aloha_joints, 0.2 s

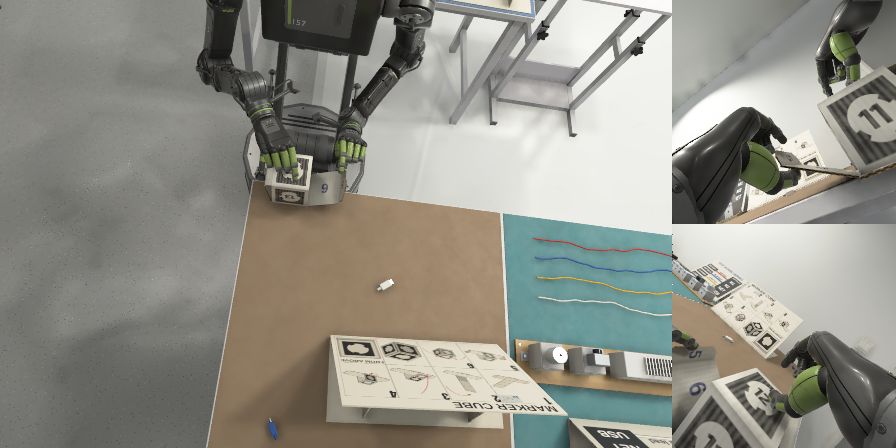R joints 7 13 -27 133 10 -54 7, 441 -15 128, 56 35 -75, 64 40 66, 22, tips 15 21 124, 15 74 125, 6 44 75, -10 40 67, -21 39 59. L joints -25 12 -27 112 37 42 -41, 383 108 60, 98 -7 -18, -19 -4 -98, 25, tips 15 -18 124, 15 -74 125, 7 -43 74, -10 -40 66, -22 -39 60. Torso joints 375. Base. Camera 936 32 1101, -36 7 -93, -10 99 12
[-0.438, 0.202, -0.475, 1.949, 0.645, 0.732, -0.708, 0.26, 0.015, -0.018, 0.124, 0.015, -0.074, 0.125, 0.007, -0.043, 0.074, -0.010, -0.040, 0.066, -0.022, -0.039, 0.060, 0.114, 0.220, -0.473, 2.329, 0.180, -0.949, 0.120, 0.23, 0.015, 0.021, 0.124, 0.015, 0.074, 0.125, 0.006, 0.044, 0.075, -0.010, 0.040, 0.067, -0.021, 0.039, 0.059, 0.375, 0.000, 0.000, 0.000]

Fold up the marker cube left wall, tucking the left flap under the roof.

[-0.441, 0.169, -0.492, 2.006, 0.660, 0.680, -0.773, 0.23, 0.014, -0.021, 0.124, 0.015, -0.074, 0.125, 0.006, -0.043, 0.074, -0.010, -0.040, 0.066, -0.021, -0.039, 0.060, 0.105, 0.222, -0.475, 2.317, 0.178, -0.938, 0.117, 0.42, 0.015, 0.004, 0.125, 0.015, 0.074, 0.125, 0.006, 0.044, 0.074, -0.010, 0.040, 0.067, -0.021, 0.039, 0.060, 0.374, 0.000, 0.000, 0.000]
